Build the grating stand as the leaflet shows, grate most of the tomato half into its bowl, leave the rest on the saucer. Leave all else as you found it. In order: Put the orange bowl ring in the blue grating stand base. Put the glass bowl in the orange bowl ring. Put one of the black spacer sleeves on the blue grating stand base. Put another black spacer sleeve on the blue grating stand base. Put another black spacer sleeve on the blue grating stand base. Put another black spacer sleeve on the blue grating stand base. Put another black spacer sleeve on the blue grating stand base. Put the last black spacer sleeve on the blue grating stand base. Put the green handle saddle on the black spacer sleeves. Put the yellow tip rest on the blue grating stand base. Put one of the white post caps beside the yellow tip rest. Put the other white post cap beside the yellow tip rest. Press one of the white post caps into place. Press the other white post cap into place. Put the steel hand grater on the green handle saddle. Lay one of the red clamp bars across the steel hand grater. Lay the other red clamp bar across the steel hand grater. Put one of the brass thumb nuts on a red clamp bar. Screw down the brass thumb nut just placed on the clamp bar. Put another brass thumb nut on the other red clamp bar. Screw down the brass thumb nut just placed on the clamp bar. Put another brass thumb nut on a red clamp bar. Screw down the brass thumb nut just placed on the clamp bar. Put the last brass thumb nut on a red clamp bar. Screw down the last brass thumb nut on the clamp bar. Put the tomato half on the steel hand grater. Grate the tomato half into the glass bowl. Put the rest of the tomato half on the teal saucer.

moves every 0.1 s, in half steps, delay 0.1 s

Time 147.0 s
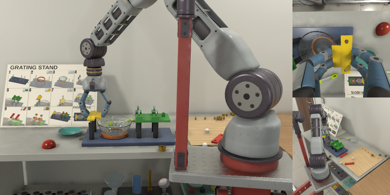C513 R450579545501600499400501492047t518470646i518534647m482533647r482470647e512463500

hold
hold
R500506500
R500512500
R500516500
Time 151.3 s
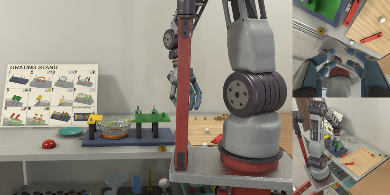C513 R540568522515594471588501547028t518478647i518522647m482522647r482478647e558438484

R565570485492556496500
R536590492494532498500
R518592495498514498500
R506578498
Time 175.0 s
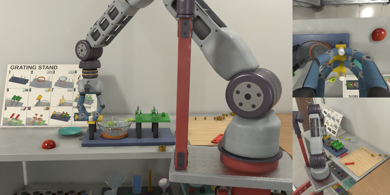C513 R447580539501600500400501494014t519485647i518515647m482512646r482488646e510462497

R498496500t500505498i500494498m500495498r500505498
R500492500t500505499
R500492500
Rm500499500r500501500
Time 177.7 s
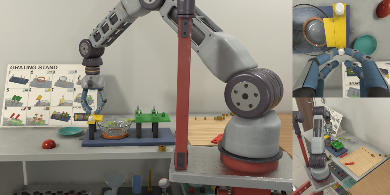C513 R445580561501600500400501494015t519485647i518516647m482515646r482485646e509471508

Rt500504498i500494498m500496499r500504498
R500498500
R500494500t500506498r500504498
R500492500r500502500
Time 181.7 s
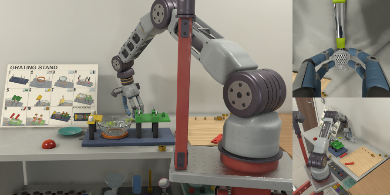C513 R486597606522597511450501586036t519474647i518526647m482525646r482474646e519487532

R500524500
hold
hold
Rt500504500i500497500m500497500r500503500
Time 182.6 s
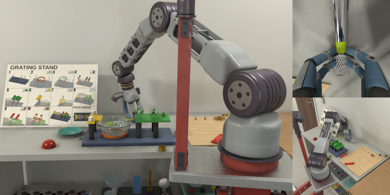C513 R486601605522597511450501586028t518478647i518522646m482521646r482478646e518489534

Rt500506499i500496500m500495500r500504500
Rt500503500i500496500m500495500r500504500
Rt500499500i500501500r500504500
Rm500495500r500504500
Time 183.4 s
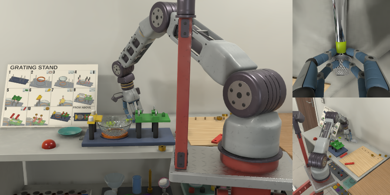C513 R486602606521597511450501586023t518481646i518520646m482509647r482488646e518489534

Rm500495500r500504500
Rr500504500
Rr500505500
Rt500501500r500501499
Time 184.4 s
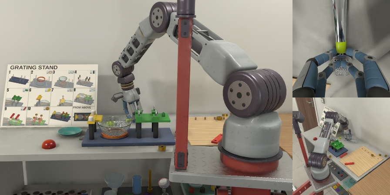C513 R487602605522597511450501586018t518483646i518518645m482503645r482493645e518489534

R500436500t500515494i500479492m500478488r500522489
R500406500t500508497i500488496m500487493r500513494
R498388494500492500500t500511496i500484494m500483491r500516492
R499386482500478500500t500513495i500481492m500480489r500520490
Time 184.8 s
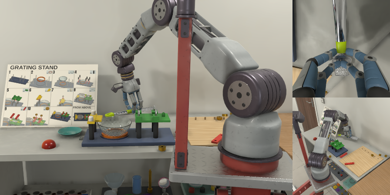C513 R487587605521597512449501586019t518483646i518518646m482503646r482493646e520483531

R498402466500458500500t500516493i500478490m500477486r500523487
R498426452500438500500t500518492i500475488m500474484r500525485
R497452442498426500500t500520491i500472487m500472482r500528483
R497472440498422500500t500521490i500471486m500471481r500529482
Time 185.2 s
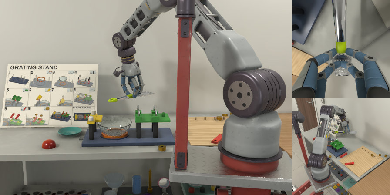C513 R486569597515597519420501560018t518483646i518518645m482503646r482493645e526465517

R497484440498422502500
R499492440498422502500m500471481
R499494440498424500500
R497496442498424500500
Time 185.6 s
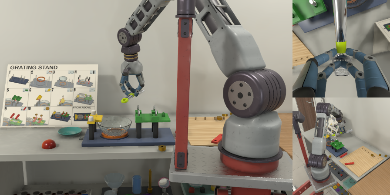C513 R485567586504597523401500516018t518484646i518518645m482503646r482493645e531457509

R497496442498422500500
R499496442498422500500
R499496442498422500500
R499496442500422500500
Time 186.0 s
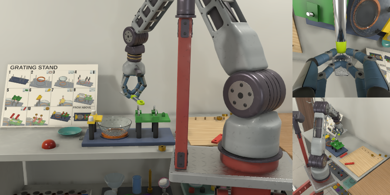C513 R484566574492598521407501463018t518484646i518518645m482503646r482493645e536450502

R497498444500422500500
R497496444498422498500
R497498444498420498500
R497496442498420500500
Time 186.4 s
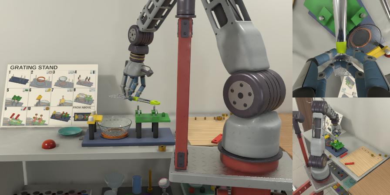C513 R483565562483598513440500420018t518484646i518518645m482503646r482493645e540446496

R497498442500422500500
R497498444500422498500
R498508452500434498500
R497524470498456500500
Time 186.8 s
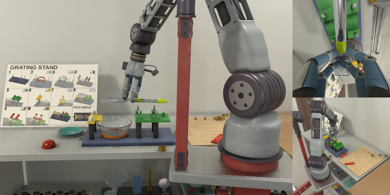C513 R483565550480598502490500401018t518484646i518518645m482503646r482493645e542444493

R499528484498478500500
R500520494500490500500
R500506496500496500500
R500500500500498500500
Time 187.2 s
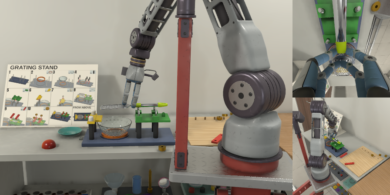C513 R482570547479598499506500400018t518484646i518518645m482503646r482493645e540445494

hold
R500500500
R500500500
R500502500
R500510500
R500520502
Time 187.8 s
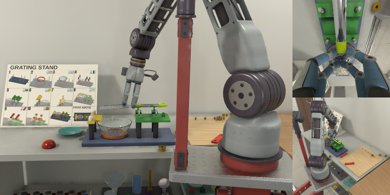C513 R482570547479598499506500400018t518484646i518518645m482503646r482493645e540445494

R500526502
R500524502
R500520500
R500516500
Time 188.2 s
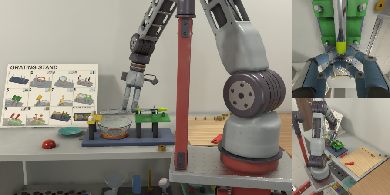C513 R482575547479598498506500400018t518484646i518518645m482503646r482493645e538447496

R500516498
R500516498
R500516500
R500514502
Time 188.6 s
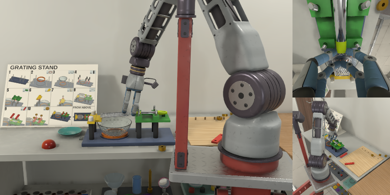C513 R482578547479598498506500400018t518484646i518518645m482503646r482493645e537448498

R500508500
hold
hold
hold
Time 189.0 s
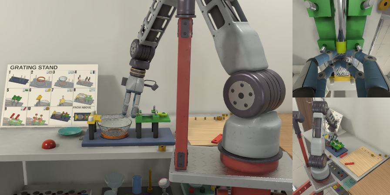C513 R482580547479598498506500400018t518484646i518518645m482503645r482493645e536449499

Rt500511496i500484495m500484492r500516493
R500500500500502500500t501500500i500499500m500499500r500501500
Rt500499500i500501500m500501500r500499500
R500500500500500500500
Rt500500499i500500499m500500499r500500499
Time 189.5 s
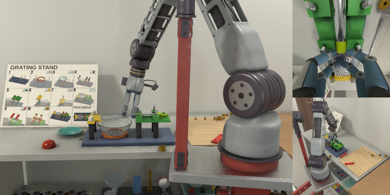C513 R482579547479598499505500400022t519482646i518520646m482505646r482491646e536449499

Rt500499499i500500499m500501499r500500499
Rt500495500i500504500m500504500r500496500
Rt500490500i500510500m500512500r500488500
Rt500490501i500509501m500516501r500485501
Rt500494501i500506501m500516501
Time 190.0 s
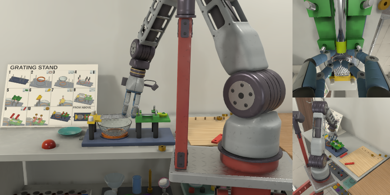C513 R482579547479598499506500400030t519477646i518523646m482509646r482488646e536449499

Ri500501501
R502484500i500498500m500508500r500495500
R502464500i500497500m500506500
R518438499500512498500i500497500m500502500r500498500
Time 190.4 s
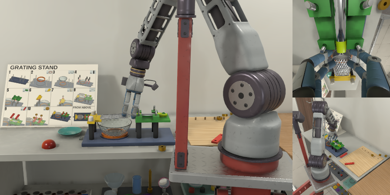C513 R482579547479598498506500400042t519471647i518529647m482524647r482476646e537448498

R540428496500528496500t500501500i500497500r500500501
R570438491500550494500t500502500m500499500r500501500
R593466490498568494500t500503500m500499500r500501500
R607490489496578494500t500503500
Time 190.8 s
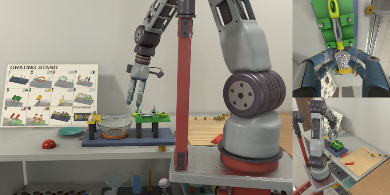C513 R492565546482598504481500402037t519472647i518525647m482526646r482474647e549440487

R611500489496580492500
R611504489494580492500
R611504489494580494500
R611504489494580494500
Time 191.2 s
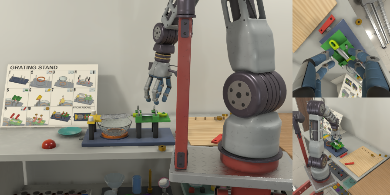C513 R515565544490599508432499427034t519475647i518525646m482525646r482475646e558437480

R611504489494580494500
R611504491492580496500
R611504491492580496500
R611504491492580498500
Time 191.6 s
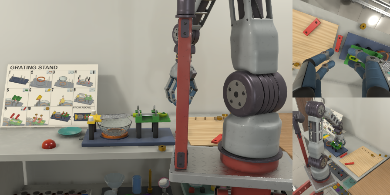C513 R538566542497600507403499474034t519475647i518525646m482525646r482475646e565436476

R611504491492580498500
R609514491492578500500
R601528491492572500500
R582550492494558500500
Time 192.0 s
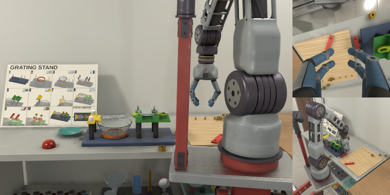C513 R560568540500600502404500529034t519475647i518525646m482525646r482475646e569435476

R558570495496542500500
R532586497498524500500
R516590499500512500500
R504576500
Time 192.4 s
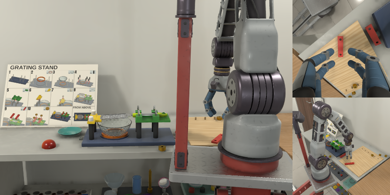C513 R570580538500600499415500553034t519475647i518525646m482525646r482475646e571438488

R502556500
R500534500
R500518500
R498506500
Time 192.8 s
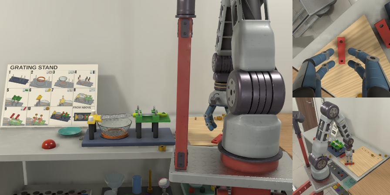C513 R571592538500600500416500554034t519475647i518525646m482525646r482475646e571443501

hold
hold
hold
R500516500
R500534500
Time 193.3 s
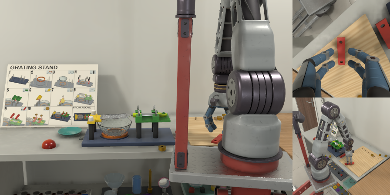C513 R570593538500600500416500554034t519475647i518525646m482525646r482475646e571443502

R500542500
R500536500
R500522500
R500510500
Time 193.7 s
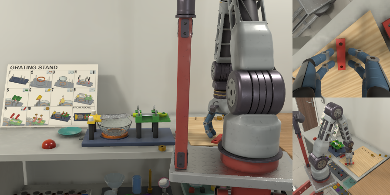C513 R570600539500600500416500554034t519475647i518525646m482525646r482475646e571448510

hold
hold
Rt500502500i500499500m500499500r500501500
Rt500505500i500495500m500495500r500505500
Rt500509500i500492500m500492500r500508500
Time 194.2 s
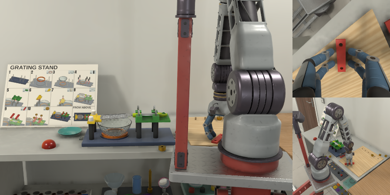C513 R570601539500600500416500554034t519475647i518525646m482525646r482475646e571448511

Ri500490500m500490500r500510500
R500502500500500500500t500504499i500495499m500495499r500504499
Rt500505498i500494498m500494498r500506498
R500500500
R500480500
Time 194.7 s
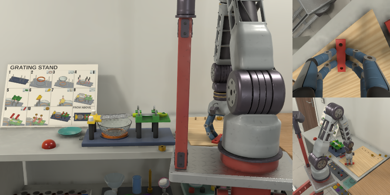C513 R570601539500600499416500554021t519481646i518518646m482518646r482481646e571448511

R498454500
R490422502500496500500
R476404505500492500500
R450404508500486500500
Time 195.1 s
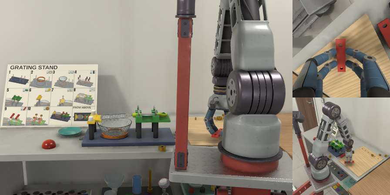C513 R570593539500600499415500553020t519482646i518518646m482518646r482482646e570443502

R425420513500480500500
R403442514500472500500
R393458515500470500500
R387472517498468502500
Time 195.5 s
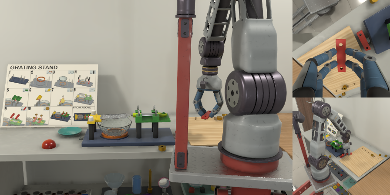C513 R556576541501600500409501541020t519482646i518518646m482518646r482482646e566438486

R387480519498468502500
R385484519500466502500
R383484517500466502500
R385484517500466502500
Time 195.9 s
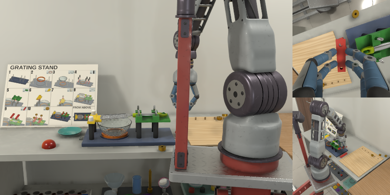C513 R533571544501600500402501520020t519482646i518518646m482518646r482482646e559439486

R391486517500470502500
R415494512500476502500
R446504507500484502500
R472506505
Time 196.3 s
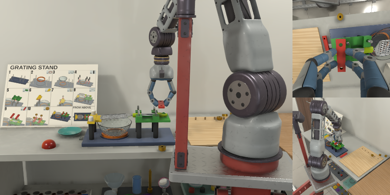C513 R512569547501600500400501499020t519482646i518518646m482518646r482482646e550441490

R486504503500496500500
R496502502
hold
hold
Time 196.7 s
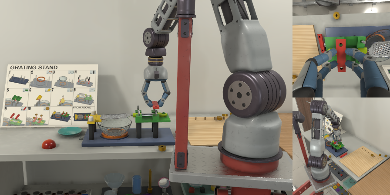C513 R508570548501600500400501494020t519482646i518518646m482518646r482482646e547442492

hold
R500504500
R500510500
R500512500
R500512500
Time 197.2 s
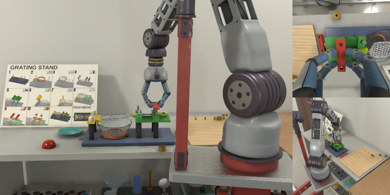C513 R508570548501600499400500494020t519482646i518518646m482518646r482482646e547443492

R500510500
R500510500
hold
hold
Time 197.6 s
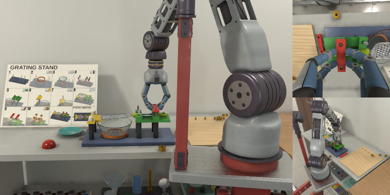C513 R508573548500600500400500494020t519482646i518518646m482518646r482482646e546443493

R500500500
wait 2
R500508500
R500518500
R500522500
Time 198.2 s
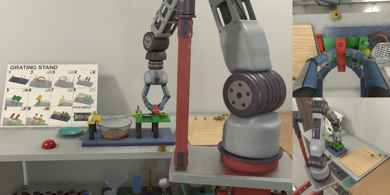C513 R508573548500600500400500494020t519482646i518518646m482518646r482482646e546444494

R500516500
R500510500
hold
hold
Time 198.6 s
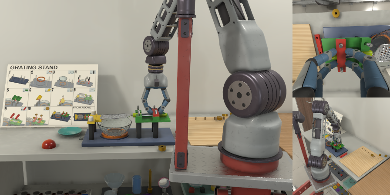C513 R508577548500600500400500494020t519482646i518518646m482518646r482482646e544445496

Rt500503500i500496499m500496499r500504499
Rt500501500i500499500m500499500r500501500
Rt500499500i500501500m500501500r500499500
hold
Rt500499500i500501500m500501500r500499500
Rt500499500i500501500m500501500r500499500
Rt500497500i500503500m500503500r500497500
Rr500497500
Rt500497500i500503500m500503500
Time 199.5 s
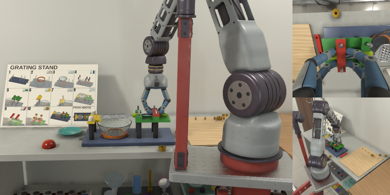C513 R508577548500600500400500494026t519479647i518521646m482521646r482479646e544445496

R500492500i500502500r500498500
R500472500t500495500i500505500m500505500r500495500
R504456500498510500500t500492500i500508500m500508500r500492500
R516452501490530502500t500490500i500511500m500511500r500489500
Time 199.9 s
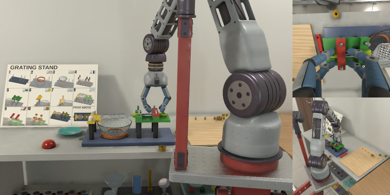C513 R508572548500600499400500497037t519473647i518526646m482526646r482474646e546443493

R528462501480550503500t500489500i500512500m500512500r500488500
R536480502474566505500t500489500i500512500m500512500r500488500
R540494502472574507500t500488500i500512500m500512500r500488500
R542500500473576511500t500488500i500512500m500512500r500488500
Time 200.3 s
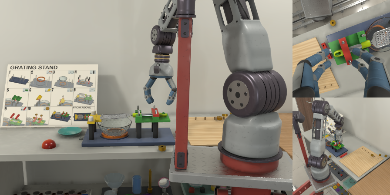C513 R514567548495599486405500532061t519461647i518538647m482538646r482462646e550442494

R544500500475576515500t500488500i500513500m500512500r500487500
R544500500477578519500t500489500i500513500m500512500r500487500
R546504500479578523500t500489500i500512500m500512500r500488500
R544510496483576523500t500489500i500512500m500512500r500488500
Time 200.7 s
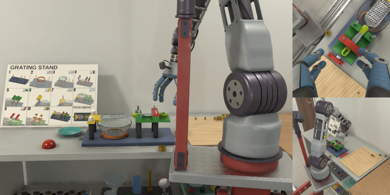C513 R523567547470593478441500581093t519445647i518555647m482554647r482445647e560442497

R542526496487572523500t500489500i500511500m500511500r500489500
R538550496491566524500t500493500i500507500r500493500
R532574497495554520500
R520590499497534512500
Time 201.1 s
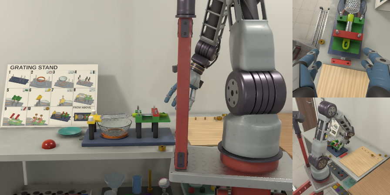C513 R529574547450586489479501598113t519435647i518564647m482564647r482436647e566442499

R508588498500516504500
R502574500
R500550500
R500528500
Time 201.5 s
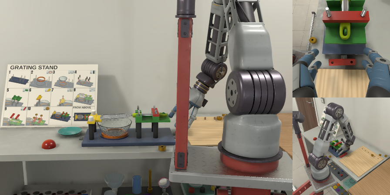C513 R531590547446584494490500599114t519435647i518565647m482564647r482435647e567450513

R500512500
hold
hold
hold
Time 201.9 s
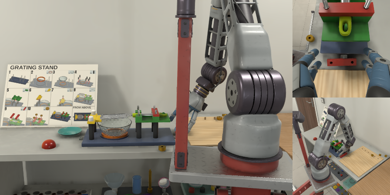C513 R531593547446584494490500599114t519435647i518565647m482564647r482435647e567452517

R500516500
R498532500500500498500
R498540500
R500534500
